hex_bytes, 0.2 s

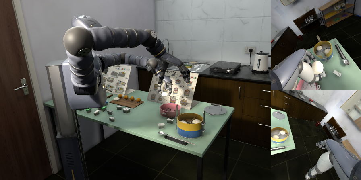R 149 300 947, 0 100 0, 100 0 7, 96, tips 15 -12 123, 21 106 124, 4 106 125, -13 107 122, -28 104 102. L 165 530 1395, -8 98 -15, -90 -1 44, 30, tips 15 -15 124, 15 -76 125, 6 -43 69, -10 -41 61, -21 -40 55. Base. Camera 764, -2 33 94, 100 7 0

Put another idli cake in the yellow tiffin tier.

8008008008008008000008008008008008008008008008008008008008008008009085D18418497EE6AAD7E800800800800800800800800800800800800800800800800800800
